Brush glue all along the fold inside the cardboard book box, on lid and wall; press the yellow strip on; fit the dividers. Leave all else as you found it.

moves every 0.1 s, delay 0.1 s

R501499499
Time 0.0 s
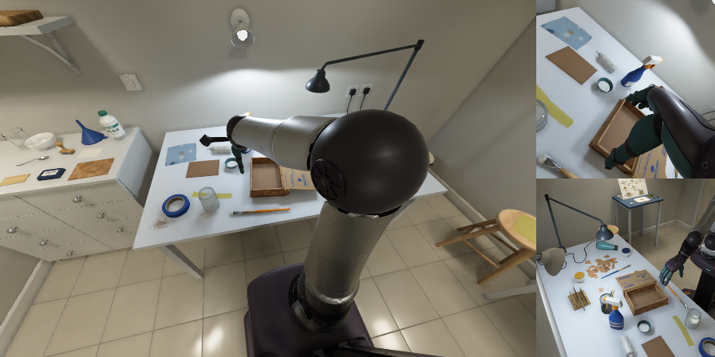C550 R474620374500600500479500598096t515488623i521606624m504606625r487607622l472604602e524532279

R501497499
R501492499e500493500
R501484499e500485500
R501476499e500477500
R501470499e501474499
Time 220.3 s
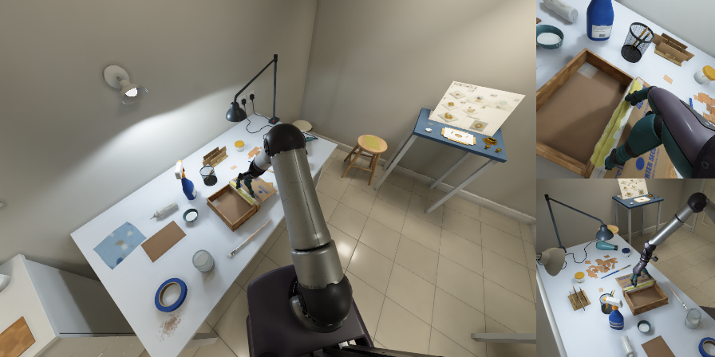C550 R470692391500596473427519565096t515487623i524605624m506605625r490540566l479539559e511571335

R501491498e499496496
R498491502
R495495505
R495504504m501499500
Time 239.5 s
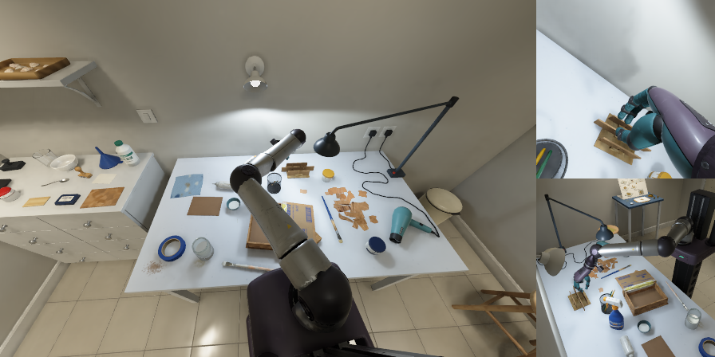C550 R529673437500600499494501600013t515533624i523561625m506560625r490540566l479539560e484607337

R539539517
R537538515e536528519
R533536511
R528534506
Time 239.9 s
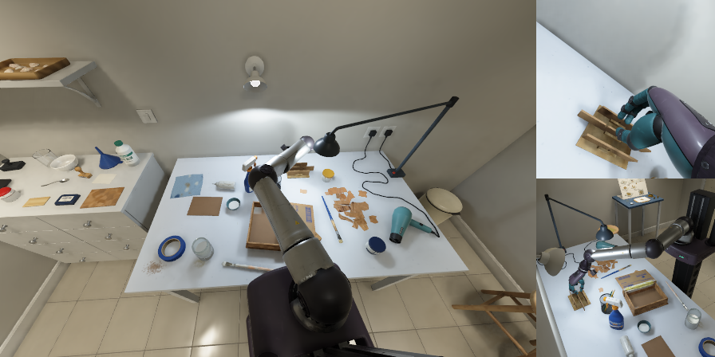C550 R543689444500600499494501600013t515533624i523561625m506560625r490540566l479539560e499618346

R520526502
R512515500
hold
hold
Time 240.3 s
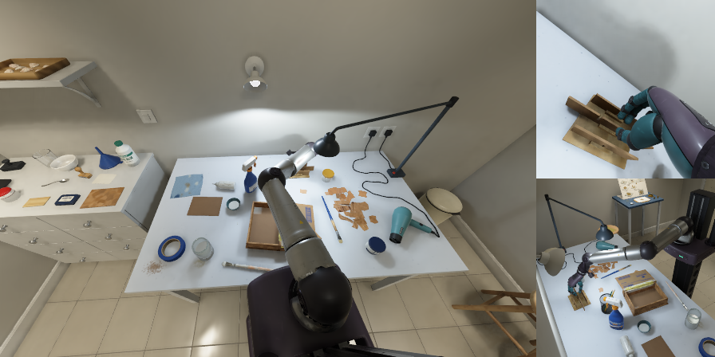C550 R548695445500600500494500600013t515533624i523561625m506560625r490540566l479539560e504621347

hold
hold
hold
R500499499
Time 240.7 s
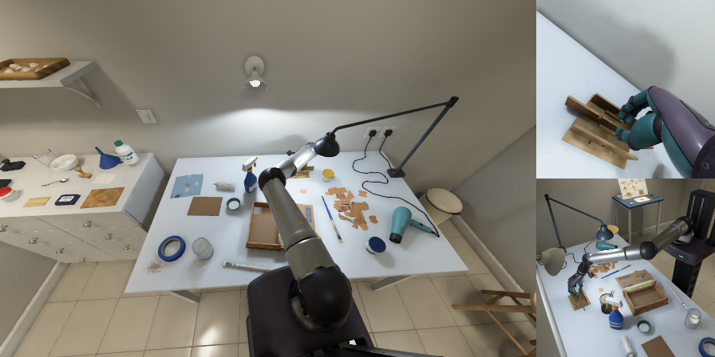C550 R548696445500600500494500600013t515533624i523561625m506560625r490540566l479539560e504621347

R499499499
hold
hold
hold
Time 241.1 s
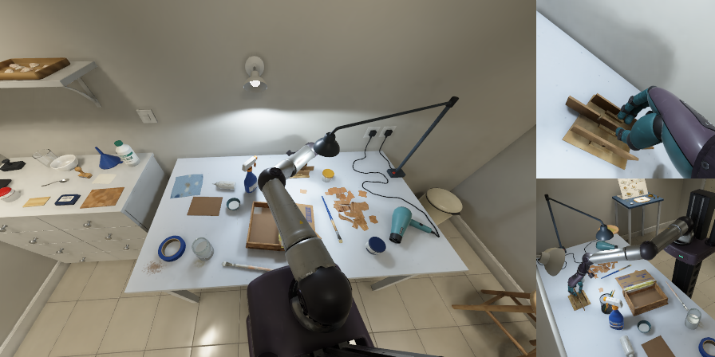C550 R548696445500600500494500600013t515533624i523561625m506560625r490540566l479539560e504621347

R501506499
R500512499
R501518499
R500518499
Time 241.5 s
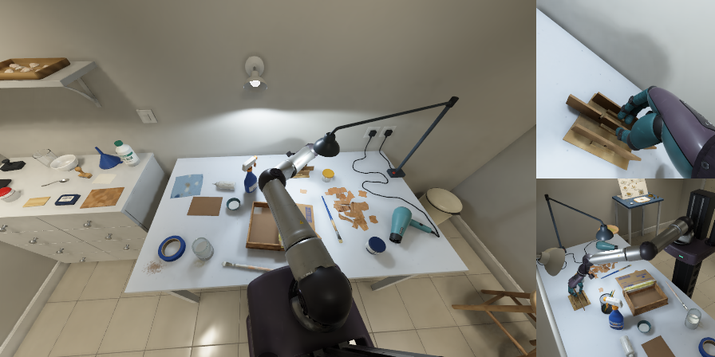C550 R548699445500600500494500600013t515533624i523561625m506560625r490540566l479539560e505623347

R501512499
hold
hold
R500500499t500504500i500495500m500495500
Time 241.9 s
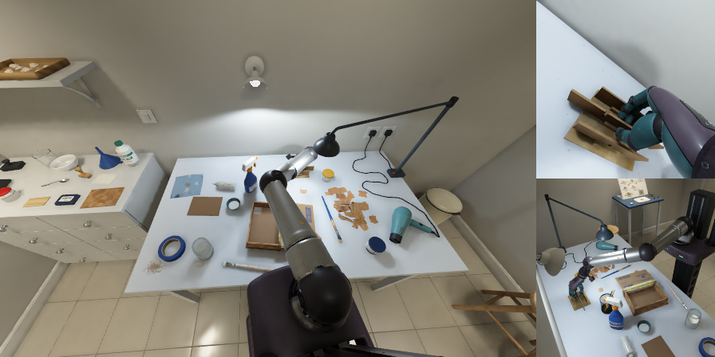C550 R548702445500600500494500600013t515533624i523561625m506560625r490540566l479539560e505625348

hold
Rt500504500i500494500m500495500
Rt500504500i500494500m500495500
Rt500504500i500494500m500495500
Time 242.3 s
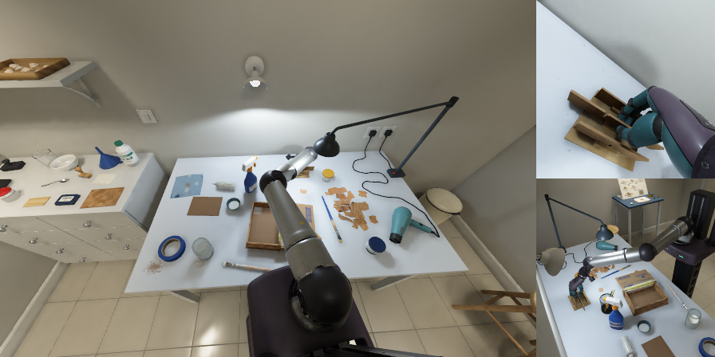C550 R548702445500600500494500600004t515537624i524555626m506555626r490540566l479539560e505625347

Rt500500499i500498499m500499499
Rt500505498i499498498m500499498r500500499l500500499
Rt501508497i499498498m500498498r500500497l500500497
Rl501500497
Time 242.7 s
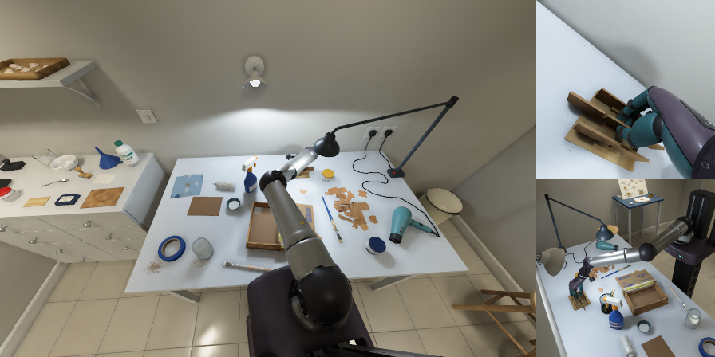C550 R548702445500600500494500600002t515537624i524553625m506554625r490540566l479539559e505625347

Rt501506498r500500497
Ri499496499r500500497l501501497
hold
Rr500500497l500500498
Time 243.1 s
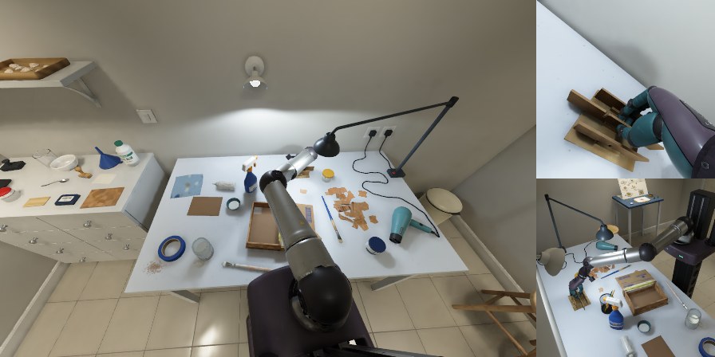C550 R548702445500600500494500600001t515538624i524554625m506554625r490540562l479540555e505625347

Rl500500498
hold
R501496499r499501498l500501499
R501492499
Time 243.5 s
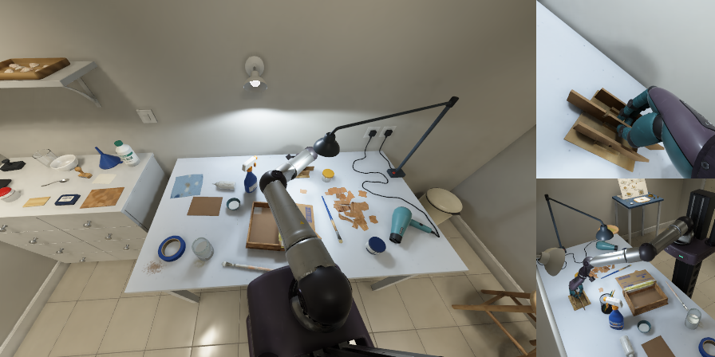C550 R548702445500600500494500600001t515538624i523554626m506554625r490540559l479540553e505625347

R500485499
R500478499
R500473500r500502499l500501499
R501469499
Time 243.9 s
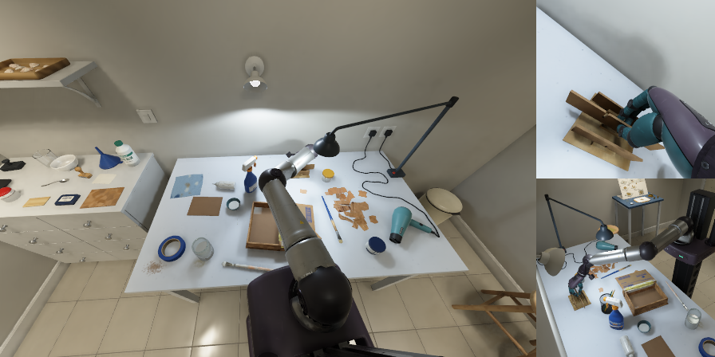C550 R548696445500600500494500600000t515538624i523553625m506554625r490541558l478541553e504621347

R500474499e497489500
R500483499e498495500
R500493499e498501501
hold
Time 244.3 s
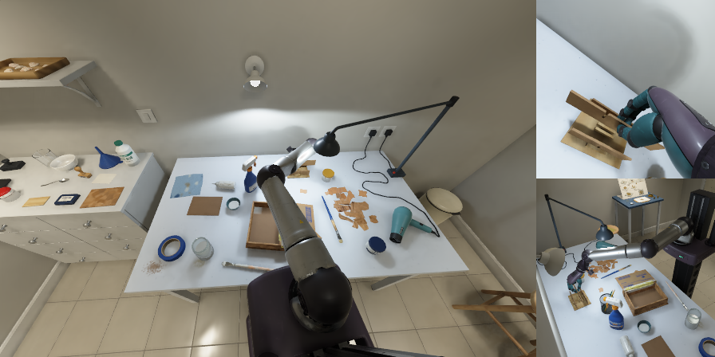C550 R548689445500600500494500600000t515538624i523553625m506554625r490542557l478542552e503618347

hold
hold
R486489498
R472478497
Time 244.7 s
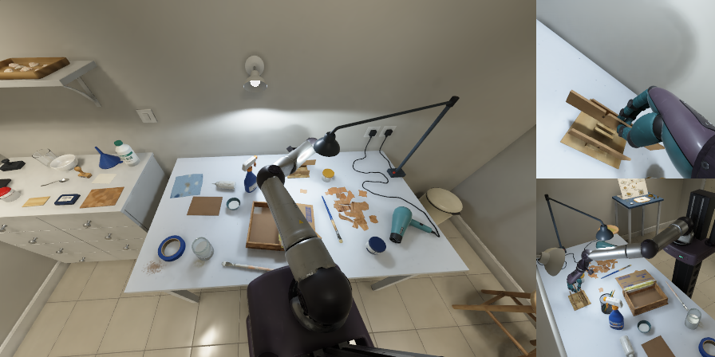C550 R548689445500600500494500600000t515538624i523553625m506554625r490542557l478542552e503618347

R458466496
R453460494
R454454492500499500500
R457449489500498500500
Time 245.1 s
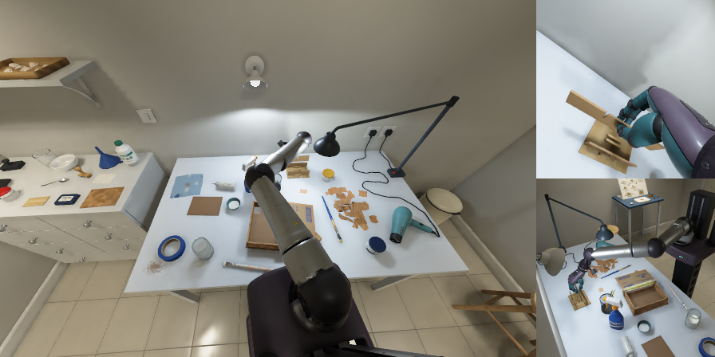C550 R534678444500600500494500600000t515538624i523553625m506554625r490542557l478542552e494612343

R464445487500497500500e474474481
R469442485500496500500e479473483
R474441482500495500500e482471482
R476441479500494501500e484469480
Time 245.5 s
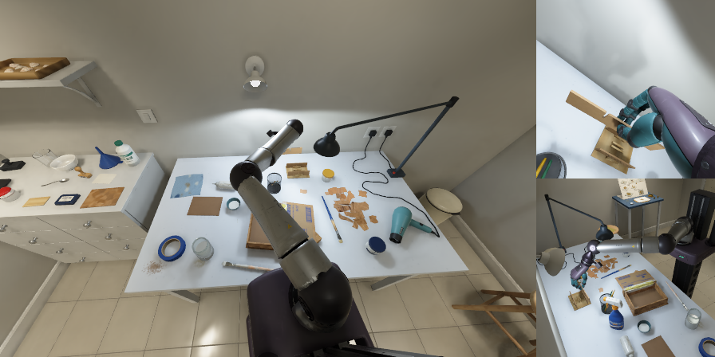C550 R520657439500600501490500599000t515538624i523553625m506554625r490542557l478542552e483601335

R476446470500491501500
R477454461500488501500
R478469450500484501500
R481483442500482501500
